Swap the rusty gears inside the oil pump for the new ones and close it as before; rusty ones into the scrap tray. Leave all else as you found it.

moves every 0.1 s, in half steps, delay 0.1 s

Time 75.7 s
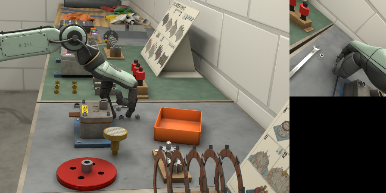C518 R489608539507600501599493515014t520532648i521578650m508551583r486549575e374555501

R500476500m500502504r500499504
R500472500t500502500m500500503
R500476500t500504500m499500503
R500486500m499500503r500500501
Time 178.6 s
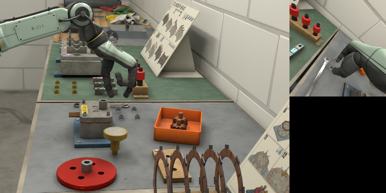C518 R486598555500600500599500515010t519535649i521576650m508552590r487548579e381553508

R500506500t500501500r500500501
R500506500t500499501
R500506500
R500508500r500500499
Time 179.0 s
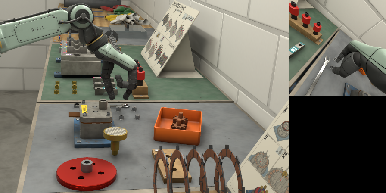C518 R486599556500600500599500515010t519536649i520577650m508553590r487548580e381553508

R500508500
R500506500
R500506500
R498508499
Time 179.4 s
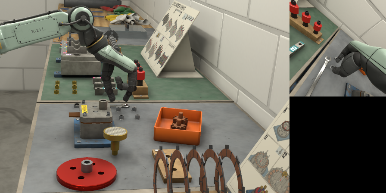C518 R486601556500600500599500515010t519536649i520577650m508553590r487548579e381553507

R498506499
R500506500
hold
hold
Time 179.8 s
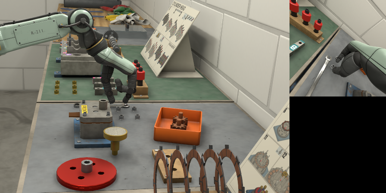C518 R486603556500600500599500515010t519536649i520577650m508553590r487548579e381553507

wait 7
R500510500500494500500
R497522500500488500500
R497526500502490501500
R500522500m500499500
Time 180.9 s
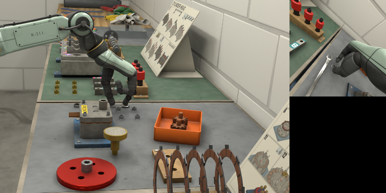C518 R486606556500600500598500521010t519536649i520577650m508553590r487548579e381553507

R500514500500498500500
hold
hold
Rt500503500i500497500
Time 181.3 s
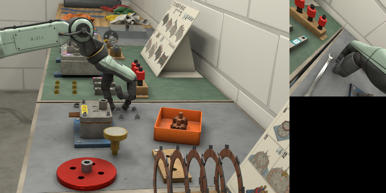C518 R486608556500600500598500522010t519536649i520577650m508552590r487548579e381553507

Rt500506500i501494500
Ri501493500
Rt500505500i501493500
Rt500505500i501493500
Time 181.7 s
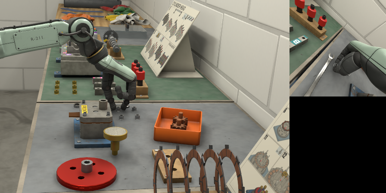C518 R486608556500600500598500522002t519541649i521572651m508552590r487548579e381553507

Rt500501499i500497499
Rt501505498i501493497m500500498r500500499
Rt501509497i501491496m500499496r500500496
R500498500
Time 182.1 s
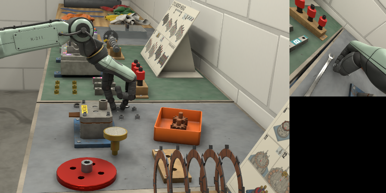C518 R486608556500600500598500522000t519541649i522569650m508552588r487548578e380553507

R500476500m500500496r500500496
R500448497m500500496r500500497
R492424484m500500496r500500497
R481416466500502500500m500500496r500501497
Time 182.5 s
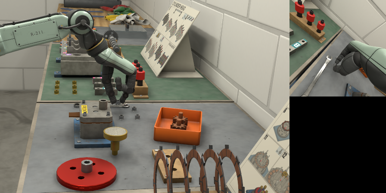C518 R485598554500600500598500522000t519542649i522569650m508552583r487548573e380553506

R465434441499504502500
R452456418499506502500m500500496r500501497
R446468406
R444472405500504500500t502509497m500501497r500501497
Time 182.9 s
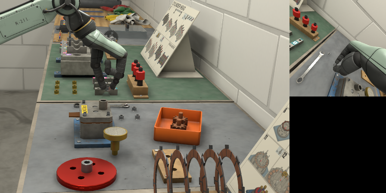C518 R476586539500600500598500519000t519542649i522569650m508552578r487550570e370555500

R446476406499506502500
R449484411499506502500
R463510437499504502500t501508498i501492498m500501498r500502499
R479532464
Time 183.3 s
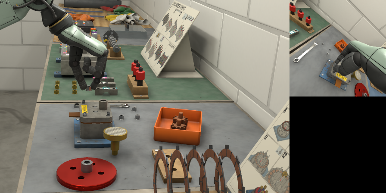C518 R465584521500600501599500515000t519542648i521569650m508553577r487551568e357556496

R494528485
hold
hold
hold
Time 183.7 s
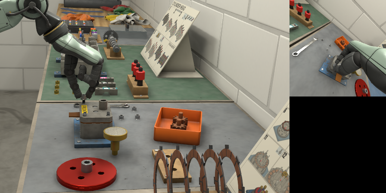C518 R464587519500600500599500515001t519542649i521569650m508554575r486552567e355556495

hold
hold
hold
R498500499
R498502499
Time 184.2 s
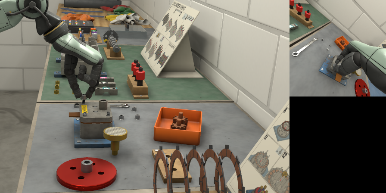C518 R464587519500600500599500515001t519542649i521569650m508554575r486552567e354556495

R498506499
R500510500
R500508500
hold
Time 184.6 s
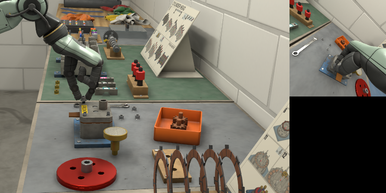C518 R464589519500600500599500515000t519542648i521569651m508554575r486552567e354556495

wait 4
Rt501504499i501495499
Rt500501500i500500501
Rt500499500i500501500
Rt500499500
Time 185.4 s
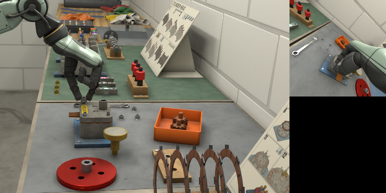C518 R464589519500600500599500515001t519542649i521571652m508554575r486552567e354556495

Rt500498500i500500499
Ri500501499
Rt500496500i499504499
Rt500497500
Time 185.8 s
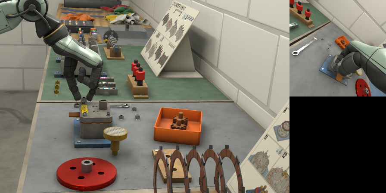C518 R464589519500600500599500515004t519540649i521573651m508554575r486552567e354556495

Rt500498500m500500502r500499502
R500500500i500501500m500497505r500498506
R502502494i500499500m500500506
R504504485m500498507r500499506
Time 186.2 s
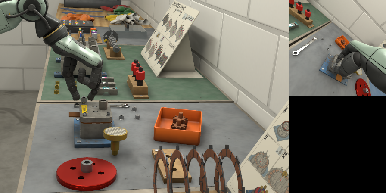C518 R464589519500600500599500515007t519538649i521576650m508552579r487550571e354556495

R503506480m500501509r500499506
R504506478r500499505
R512504487r500499504
R527500498m500500502
